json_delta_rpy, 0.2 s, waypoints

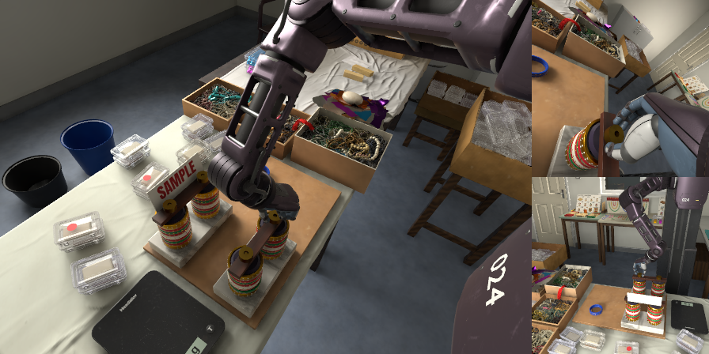R 341 -250 175, 0 0 -100, -58 -82 0, 25, tips 13 20 104, 20 59 105, 6 58 105, -9 34 56, -18 32 50. Base. Camera 222 107 693, 26 -63 -73, -89 -46 8

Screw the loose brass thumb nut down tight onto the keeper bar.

{"arm": {"position": {"x": 0.3, "y": -0.5, "z": -0.2}, "rotation": {"roll": 0.1, "pitch": 0.1, "yaw": -0.8}, "grip": 0.28, "thumb": {"thumb_x": 0.0, "thumb_y": -1.2, "thumb_z": 0.0}, "index": {"index_x": 0.0, "index_y": -2.4, "index_z": 0.0}, "middle": {"middle_x": 0.0, "middle_y": -5.0, "middle_z": 0.0}, "ring": {"ring_x": -0.1, "ring_y": 0.4, "ring_z": -0.3}, "little": {"little_x": 0.5, "little_y": 0.5, "little_z": -0.4}}, "base": {"forward": 0.2, "left": 0.1, "turn_left": 0.0}}
